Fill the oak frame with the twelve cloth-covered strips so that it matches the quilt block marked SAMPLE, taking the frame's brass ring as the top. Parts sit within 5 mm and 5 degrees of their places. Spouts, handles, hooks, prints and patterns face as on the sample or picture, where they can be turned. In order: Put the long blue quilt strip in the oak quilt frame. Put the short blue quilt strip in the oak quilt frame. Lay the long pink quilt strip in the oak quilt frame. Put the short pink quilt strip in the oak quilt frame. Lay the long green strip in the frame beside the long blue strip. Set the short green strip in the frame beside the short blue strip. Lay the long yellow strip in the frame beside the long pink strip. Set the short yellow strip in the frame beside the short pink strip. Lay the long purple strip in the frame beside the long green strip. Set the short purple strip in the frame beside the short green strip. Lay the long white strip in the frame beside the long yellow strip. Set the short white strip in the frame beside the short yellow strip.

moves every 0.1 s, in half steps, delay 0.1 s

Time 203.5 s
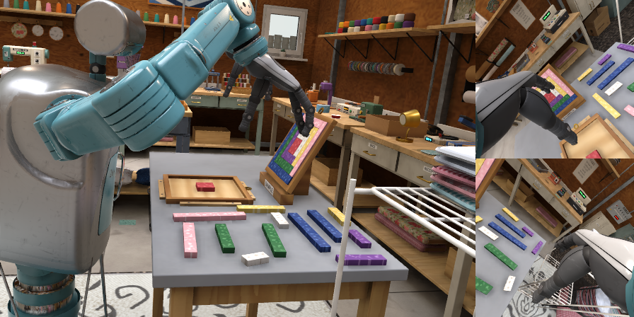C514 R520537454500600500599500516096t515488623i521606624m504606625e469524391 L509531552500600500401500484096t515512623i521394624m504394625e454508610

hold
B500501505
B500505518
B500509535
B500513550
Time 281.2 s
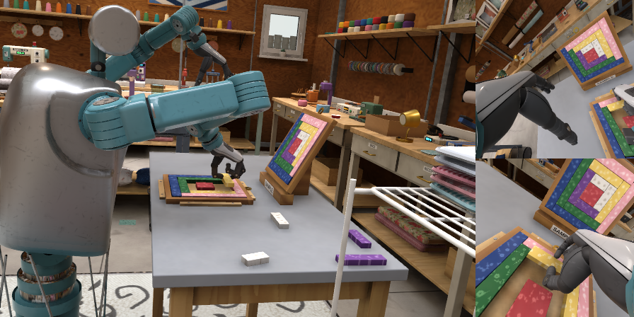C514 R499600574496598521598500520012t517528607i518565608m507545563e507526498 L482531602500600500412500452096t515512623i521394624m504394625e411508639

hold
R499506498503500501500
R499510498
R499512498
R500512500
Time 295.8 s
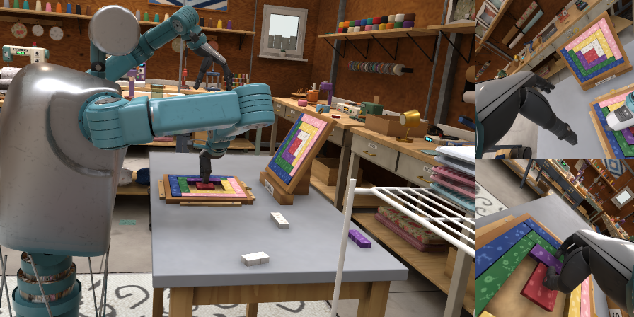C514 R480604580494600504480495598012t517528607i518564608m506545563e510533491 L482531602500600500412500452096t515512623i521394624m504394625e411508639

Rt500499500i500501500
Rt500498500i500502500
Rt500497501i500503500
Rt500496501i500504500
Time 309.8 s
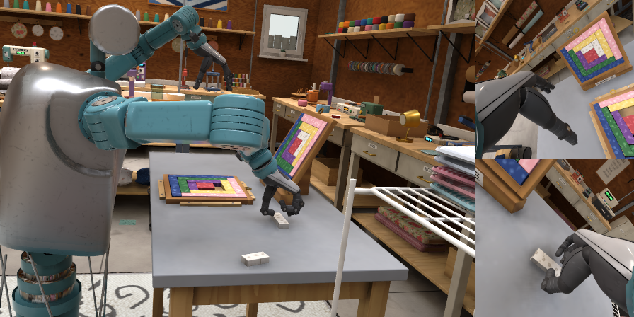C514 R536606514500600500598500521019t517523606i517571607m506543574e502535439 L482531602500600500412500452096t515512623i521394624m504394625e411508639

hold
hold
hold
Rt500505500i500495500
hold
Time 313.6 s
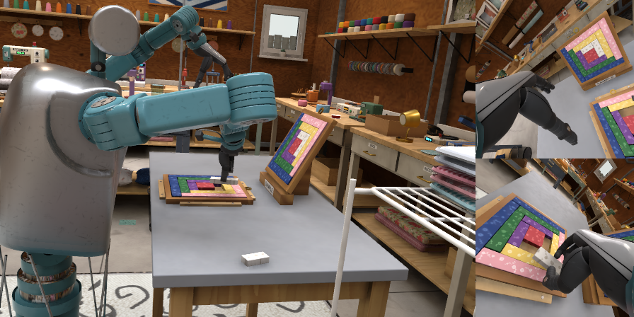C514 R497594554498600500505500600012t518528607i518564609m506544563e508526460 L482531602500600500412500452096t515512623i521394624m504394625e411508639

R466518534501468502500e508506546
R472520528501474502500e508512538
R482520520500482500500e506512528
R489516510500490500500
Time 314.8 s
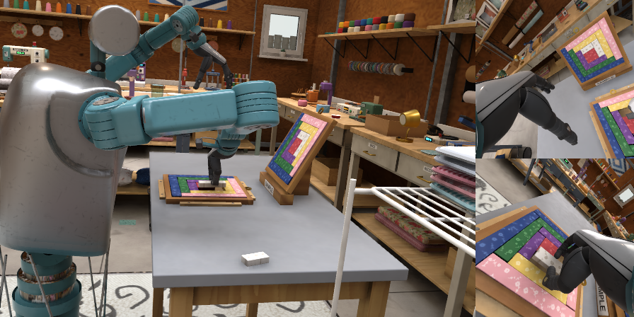C514 R489600561495600501479498598012t518528607i518564609m506544563e511530471 L482531602500600500412500452096t515512623i521394624m504394625e411508639

R500512500
R500512500500500500500
R500512500
R500510500
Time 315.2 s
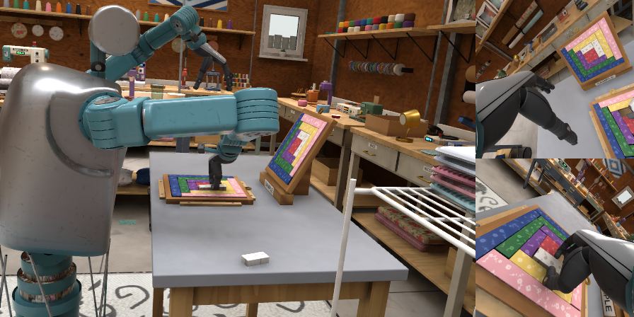C514 R489603561493600503479496598012t518528607i518564609m506544563e512533470 L482531602500600500412500452096t515512623i521394624m504394625e411508639

R500508500
R500506500
hold
hold
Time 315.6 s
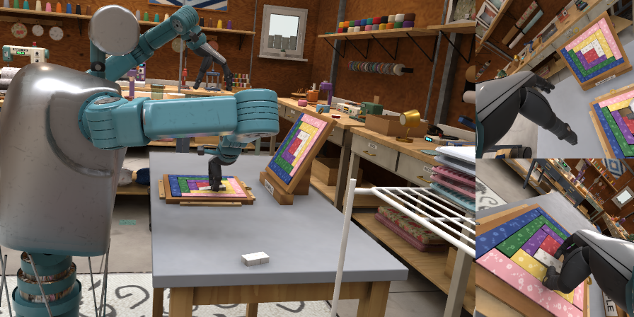C514 R489604561493600503479496598012t518528607i518565609m506544563e512534470 L482531602500600500412500452096t515512623i521394624m504394625e411508639

R502498499
R500488500
R500480500
R500480500
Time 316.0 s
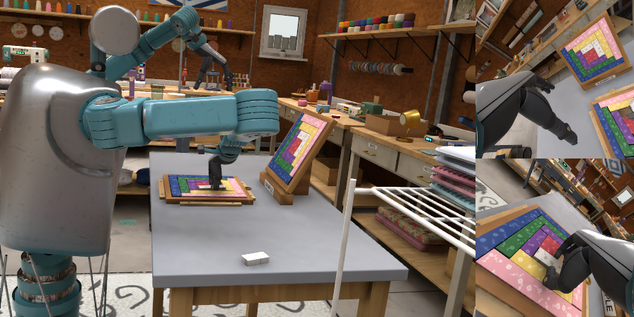C514 R489603561493600503479496598012t518528607i518564609m506544563e512533470 L482531602500600500412500452096t515512623i521394624m504394625e411508639

R500488500
hold
hold
R502502499496500512500
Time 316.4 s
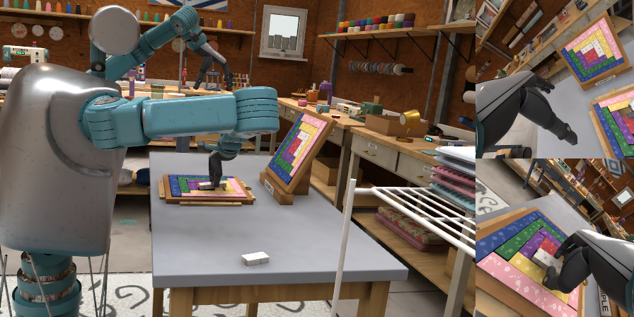C514 R489601561493600503479496598012t518528607i518564609m506544563e511532469 L482531602500600500412500452096t515512623i521394624m504394625e411508639

R502502499493500522500
R500506500496498518500
R500510500
R500512500
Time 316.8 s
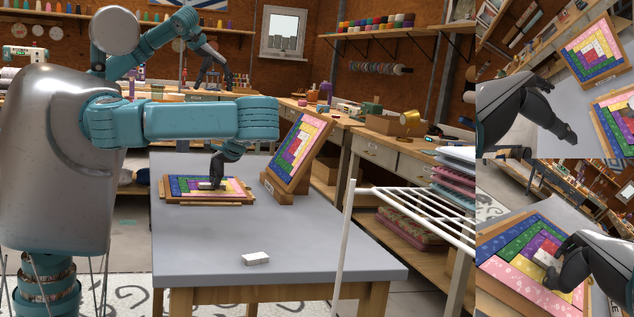C514 R489602561482598500478496598012t518528607i518564609m506544563e512536469 L482531602500600500412500452096t515512623i521394624m504394625e411508639

R500514500
R500512500
R500510500
Re500492504
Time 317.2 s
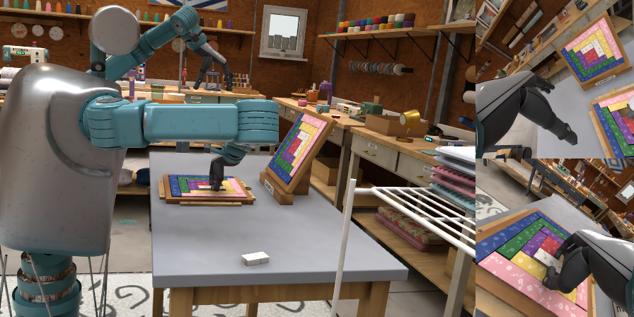C514 R489604561482598500478496598012t518528607i518564609m506544563e512538469 L482531602500600500412500452096t515512623i521394624m504394625e411508639

hold
Rt499504498i502493496m500501499
hold
Ri501494497
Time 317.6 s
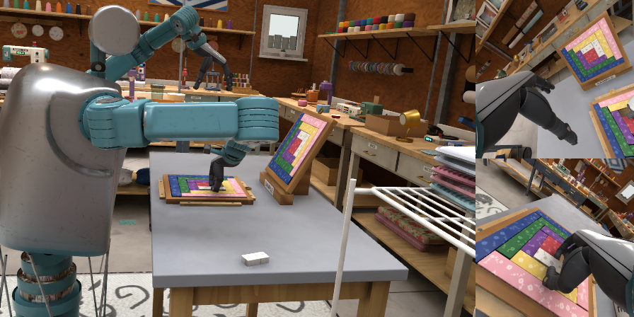C514 R489604561482598500478496598012t518528607i518564609m506545563e512537470 L482531602500600500412500452096t515512623i521394624m504394625e411508639

Rt500501499i500498499m500499501
Rt500499500i499501501m500499501
Rt500498500i499502500
Rt500497500i499502500
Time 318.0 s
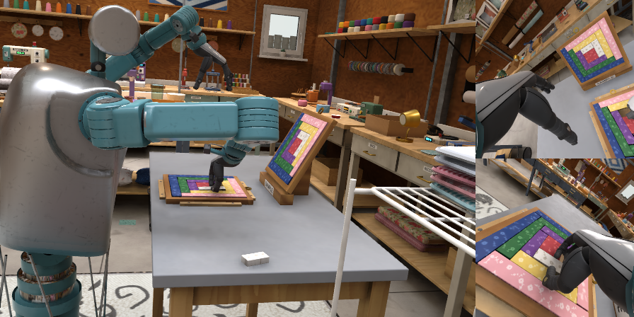C514 R489604561482598500478496598012t518528607i518565609m506544563e512537470 L482531602500600500412500452096t515512623i521394624m504394625e411508639

Rt500497501i500503500
Rt499495501i499506500m500500502
Rt499495500i500504499m500499506
Rt499495500m500500506
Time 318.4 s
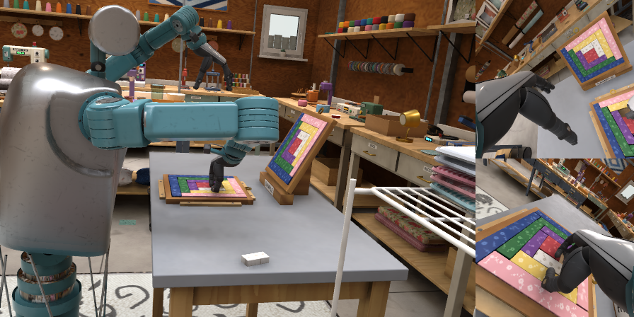C514 R489604561482598500478496598018t517524607i517570609m506544564e512537470 L482531602500600500412500452096t515512623i521394624m504394625e411508639

Rt499497499m500500506
R500500500m500500505
R500490500m500500504
R501478497t500501500m500500503
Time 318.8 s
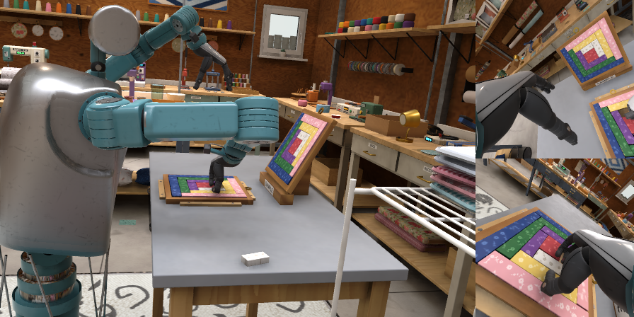C514 R489604561482598500478496598022t516520606i517571608m506544572e512537470 L482531602500600500412500452096t515512623i521394624m504394625e411508639

R506466481499500498500t501503500
R511460460499498498500
R518462434501494497500
R525472412500492496500
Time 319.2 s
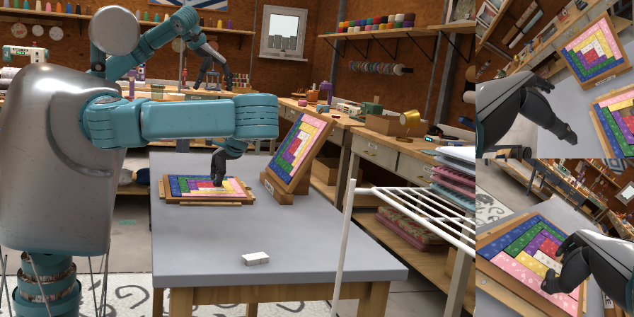C514 R490597555483599500477496597020t517523606i517571608m506544574e511535464 L482531602500600500412500452096t515512623i521394624m504394625e411508639

R528486402500492496500e472508406
R529496400499492496500e466510408
R528500398498492494500e460518408
R528502398498490494500e455522414
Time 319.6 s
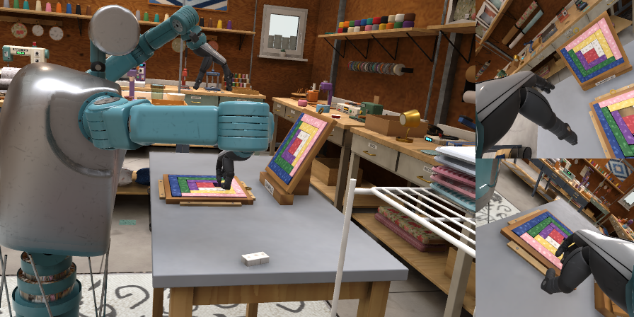C514 R496594534487599499472497596019t517523606i517571608m506544574e505537444 L482531602500600500412500452096t515512623i521394624m504394625e411508639

R528500398500490496500e449518421
R530500397500492496500e445516427
R530500397499492496500
R530502397499492496500
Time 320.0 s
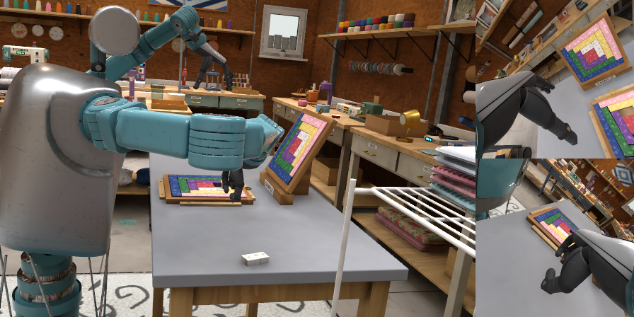C514 R503594512491600500466497594019t517523606i517571608m506544574e494541426 L482530602500600500412500452096t515512623i521394624m504394625e411508639

R530502397500492494500
R529500395500492494500
R528500396499490496500
R530504397499490496500
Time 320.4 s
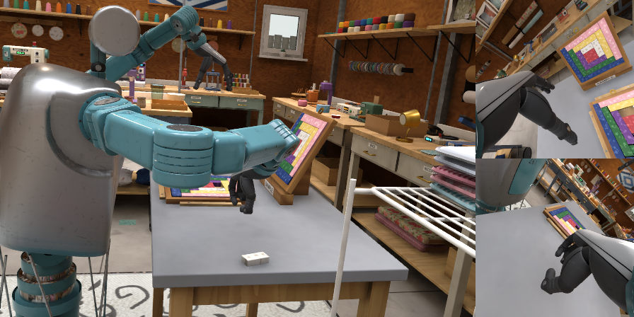C514 R509594490494600500460498592019t517523606i517571608m506544574e482545415 L482531602500600500412500452096t515512623i521394624m504394625e411508639

R530512397498492494500
R530520397500492494500
R527524407500492496500
R523526419499494496500
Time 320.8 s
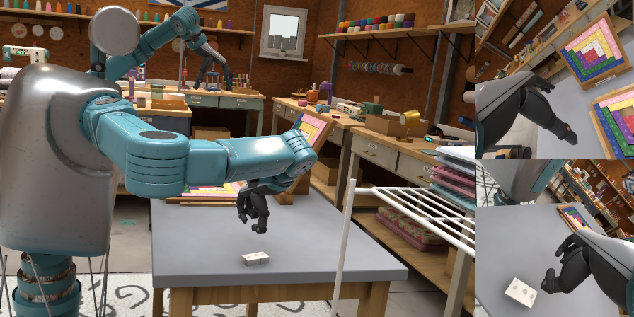C514 R515597468498600501454499589019t517523606i517571608m506544574e473548409 L482531602500600500412500452096t515512623i521394624m504394625e411508639

R518524440
R513518459499498498500
R506510481
R502504495
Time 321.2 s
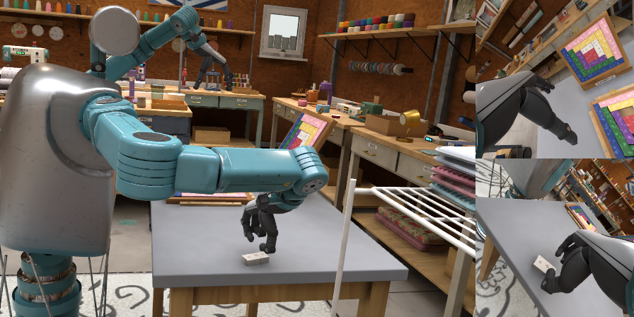C514 R518601457500600501452499588019t517523606i517571608m506544574e470548408 L482531602500600500412500452096t515512623i521394624m504394625e411508639

hold
hold
R501516502498498501500
R501530502
R500530500
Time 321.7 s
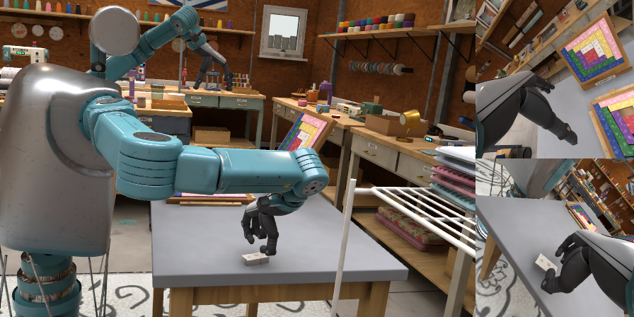C514 R518603457500600500451500587019t517523606i517571608m506544574e471548408 L482531602500600500412500452096t515512623i521394624m504394625e411508639

R499522498
R500512500
hold
hold
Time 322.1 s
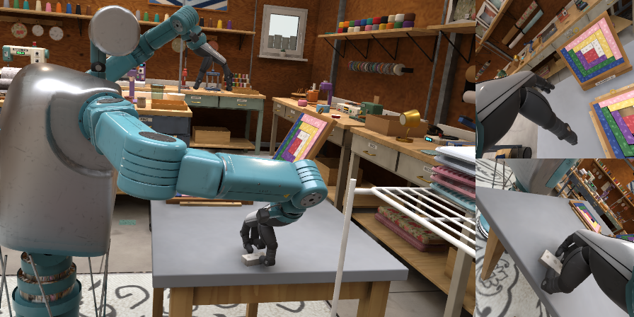C514 R518608457500600500451500587019t517523606i517571608m506544574e471548408 L482531602500600500412500452096t515512623i521394624m504394625e411508639

hold
Rt500504500i500495500
hold
Ri500495500
Rt500502500i500495500
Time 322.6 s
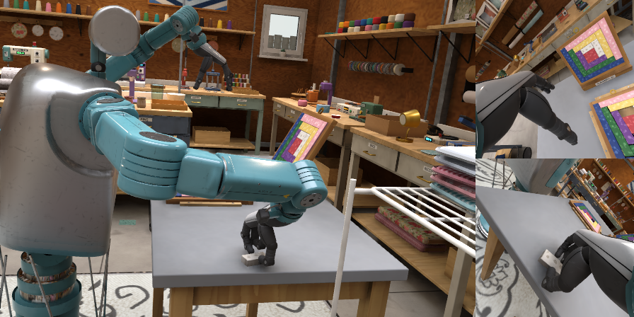C514 R518608457500600500451500587014t517526606i517567608m506544574e471548408 L482531602500600500412500452096t515512623i521394624m504394625e411508639

Rt500502500i500495500
Rt500498500i500499499
Rt500500499i500498498m500500499
Rt500503499i501497498m500500497
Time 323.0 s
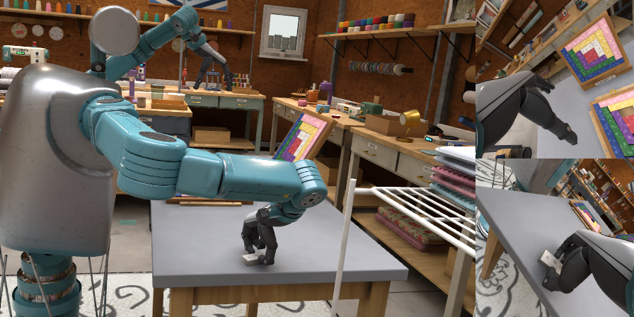C514 R518608457500600500451500587013t517526606i518564608m506544574e471548408 L482531602500600500412500452096t515512623i521394624m504394625e411508639

Rt501505499i501496499
Rt501505499i501495499m500500497
R500494500i501494498m500500497
R500484500m500500497
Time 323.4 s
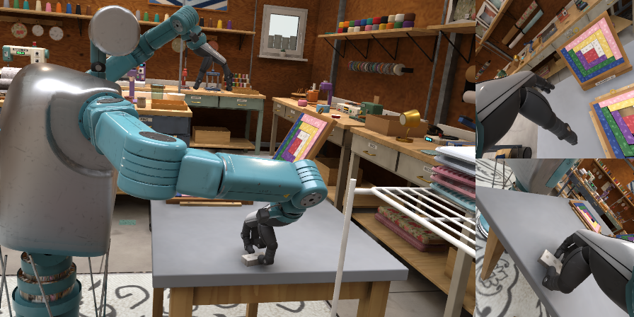C514 R518607457500600500451500587012t518528606i518565608m506544571e471548408 L482531602500600500412500452096t515512623i521394624m504394625e411508639

R498472505t500504498m500500497
R497462514500496500500
R493460533500490500500m500500497
R487464558500482500500
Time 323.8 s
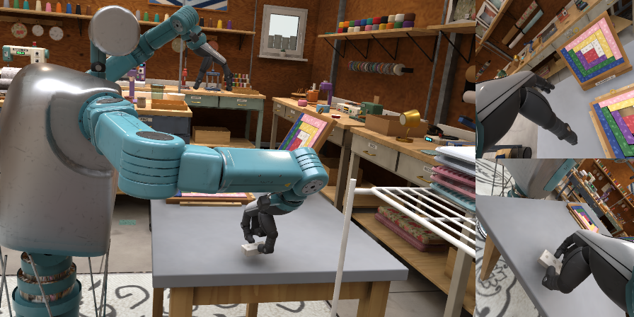C514 R518601459500600500449500586011t518528607i518564608m506544567e471548408 L482531602500600500412500452096t515512623i521394624m504394625e411508639

R482470584500474500500
R477474598500468500500t499504498m500501497
R475482605501466502500e568482545
R476492607501466502500e571474555
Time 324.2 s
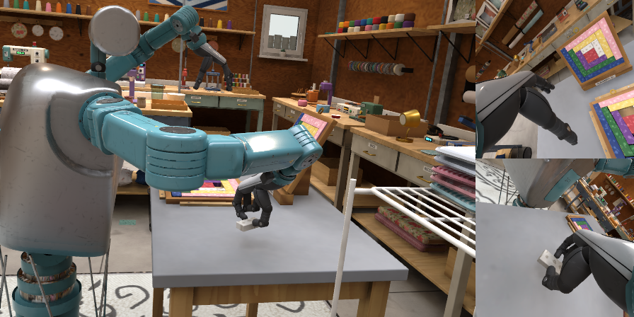C514 R514595477500600499433501574012t518528607i518564608m506544564e480546413 L482531602500600500412500452096t515512623i521394624m504394625e411508639

R478498608500468500500
R476500609500468500500
R476500607501466502500
R476500607501466502500e563478596
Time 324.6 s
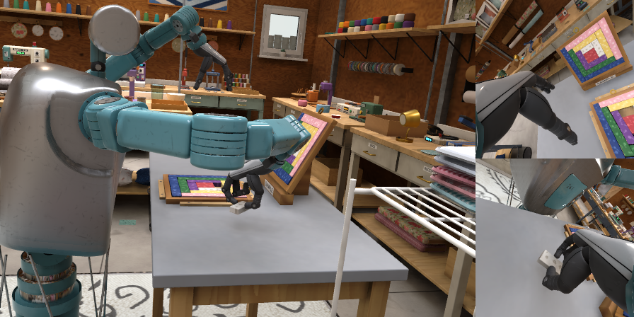C514 R509594500500600498417501555012t518528607i518564608m506545563e495541427 L482531602500600500412500452096t515512623i521394624m504394625e411508639

R476500607500466500500
R476500607500466500500
R476502607500468500500
R476500609500468500500e531492623
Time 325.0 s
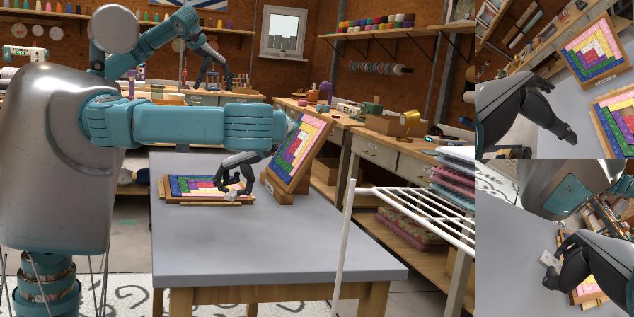C514 R503594523499600497405500532012t518528607i518564608m506545563e508537450 L482531602500600500412500452096t515512623i521394624m504394625e411507639

R475500610502466499500e519492627
R476500607502466499500e507498629
R476500607500466500500e494504634
R474504608500466500500e482510637
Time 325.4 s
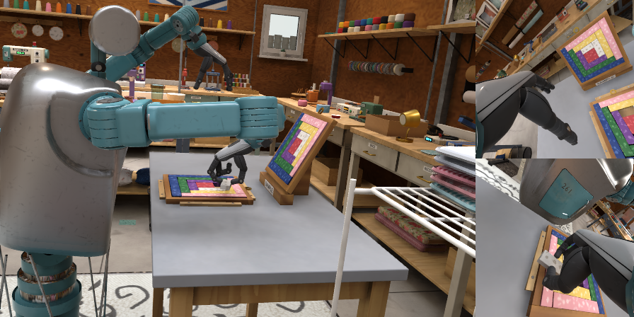C514 R498594547500600497400500508012t518528607i518564608m506545563e512537478 L482530602500600500412500452096t515512623i521394624m504394625e411508639

R476512603500468500500e471518628
R479518593500472500500e461518619
R482520573502478499500
R487520552501484497500
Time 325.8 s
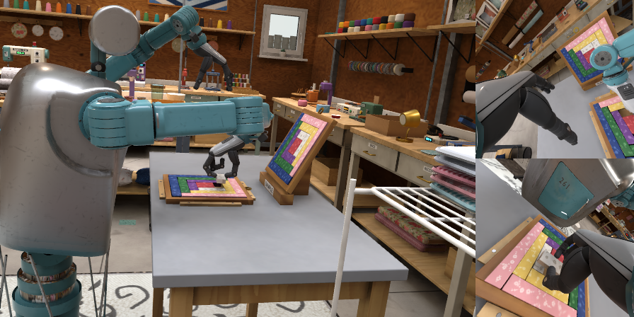C514 R493597568500600497401499485012t518528607i518564608m506545563e507540506 L482531602500600500412500452096t515512623i521394624m504394625e411508639

R494516530501490497500
hold
hold
hold
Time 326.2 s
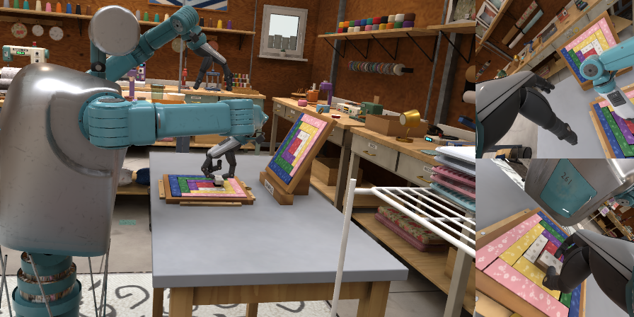C514 R492600573501600497402500479012t518528607i518564608m506545563e502543516 L482531602500600500412500452096t515512623i521394624m504394625e411508639

R500500500
hold
R501506502497502497500
R503512503494502496500
R501514502497502497500
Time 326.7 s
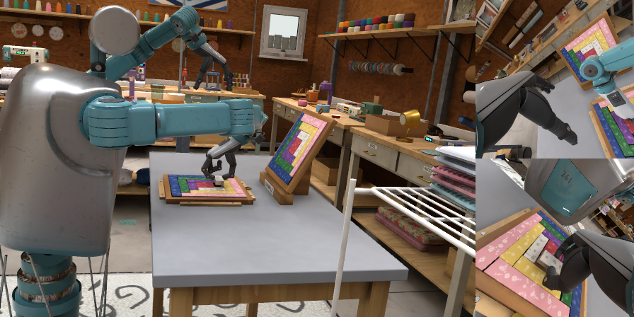C514 R492601573502600496402501480012t518528607i518564608m506545563e502543516 L482531602500600500412500452096t515512623i521394624m504394625e411508639

R500512500
R500512500
R500512500
R500510500
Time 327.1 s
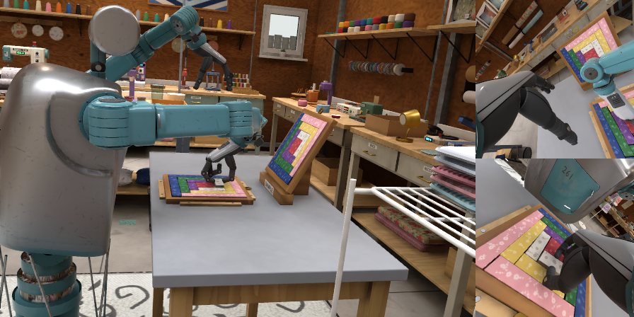C514 R492603573503600495402502481012t518528607i518564608m506545563e501544517 L482531602500600500412500452096t515512623i521394624m504394625e411508639

R500508500
hold
hold
R500500500
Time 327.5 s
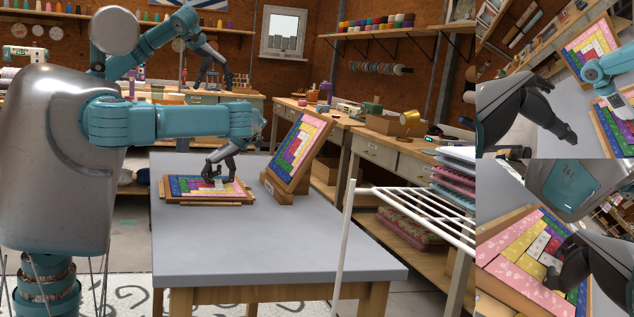C514 R492604573503600495402502481012t518528607i518565608m506545563e501545517 L482531602500600500412500452096t515512623i521394624m504394625e411508639

R500492500
R500484500
R500480500
R500486500
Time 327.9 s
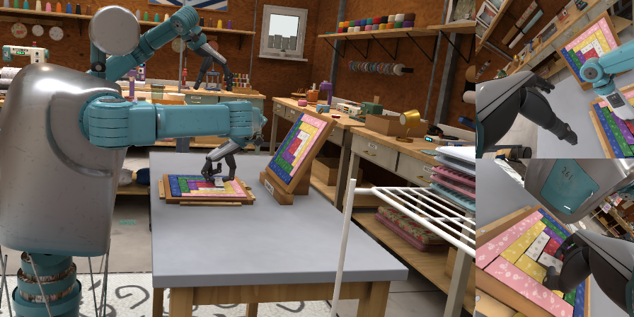C514 R492602573503600495402502480012t517528607i518564608m506545563e501544517 L482531602500600500412500452096t515512623i521394624m504394625e411508639

hold
hold
hold
R500500500484500497500
R501502502467500493500
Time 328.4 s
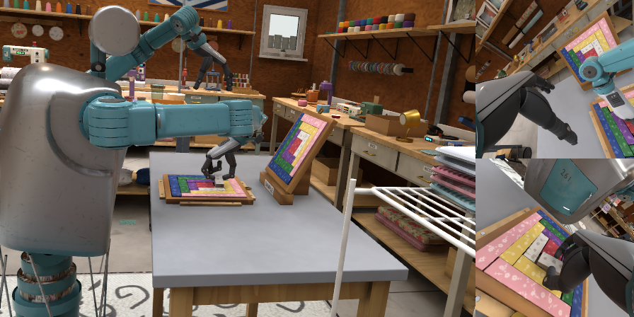C514 R493601573503600494402502481012t517528607i518564608m506545563e501543517 L482531602500600500412500452096t515512623i521394624m504394625e411508639

R500504504463500492500e442528573
R499506503466500494500
R497508499477500496500
R498510501
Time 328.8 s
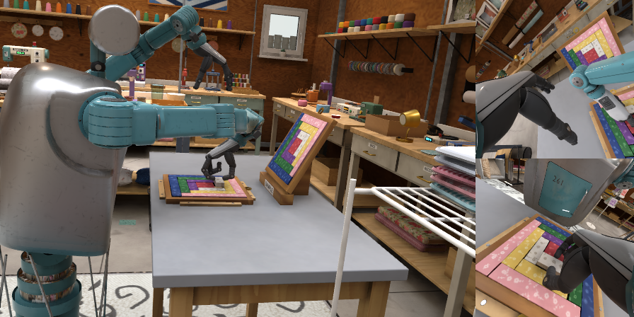C514 R493601573507595469402501480012t517528607i518564608m506545563e490548530 L482531602500600500412500452096t515512623i521394624m504394625e411508639

R500512500
R500512500
R502510499
R501508502
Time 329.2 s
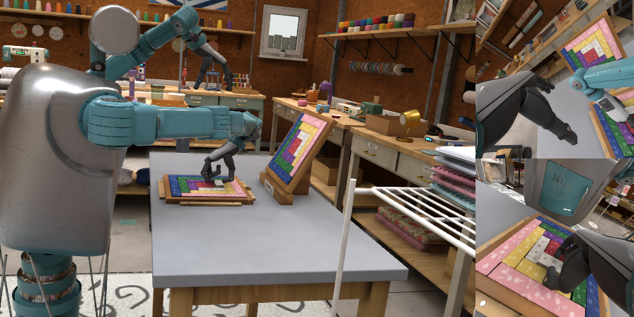C514 R493604572508594467402502480012t517528607i518564608m506545563e487550533 L482531602500600500412500452096t515512623i521394624m504394625e411508639

hold
R500502500
hold
hold
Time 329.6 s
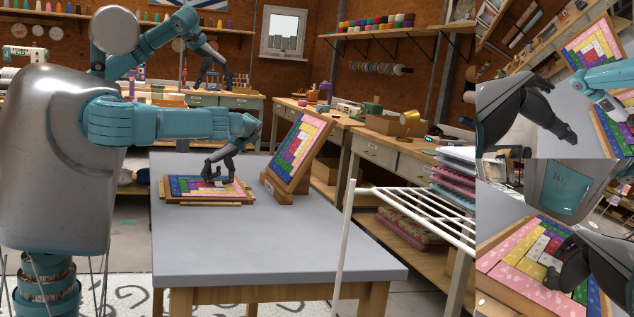C514 R493605573508594468402502480012t517528607i518564608m506545563e486551533 L482531602500600500412500452096t515512623i521394624m504394625e411508639

Ri500496499
Rt500501499i500499499
Rt500499500i500501500
Rt500498500i500501500
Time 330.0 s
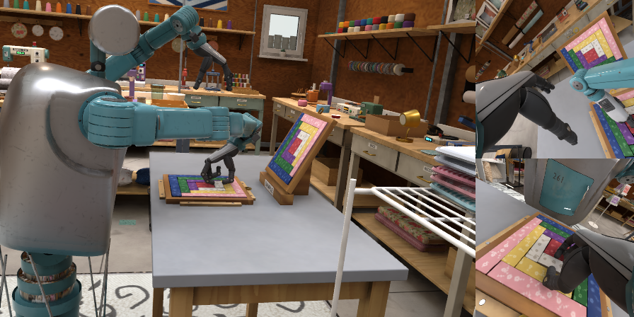C514 R493604573508594468402502480012t517528607i518565608m506545563e487551533 L482531602500600500412500452096t515512623i521394624m504394625e411508639

Rt500497500i500502500
Rt499495500i499506500m500499502
Rt499497500m500499505
Rm500498507
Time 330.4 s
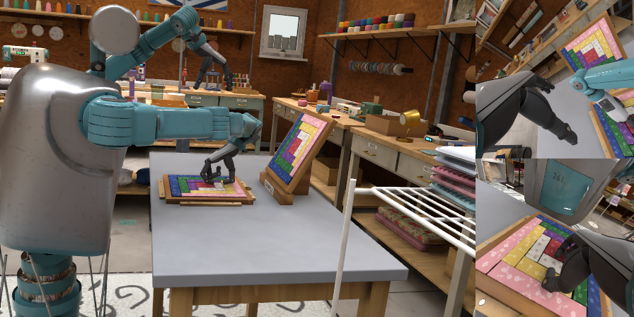C514 R493604573508594468402502480017t517524607i517568608m506544564e487551533 L482531602500600500412500452096t515512623i521394624m504394625e411508639

R500498500m500499507
R500490500m500500506
R501478497m500501504
R500466483503500501500
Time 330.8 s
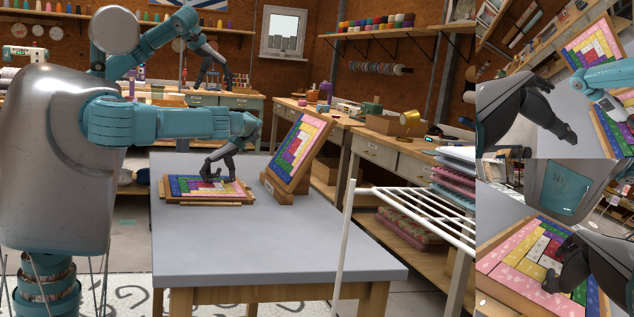C514 R493603573508594468402502480019t516523607i517571608m506543572e487550533 L482531602500600500412500452096t515512623i521394624m504394625e411508639

R499460464507500502500
R503460439510500503500m500500501
R503466422512500504500
R501466412515500505500e566474379
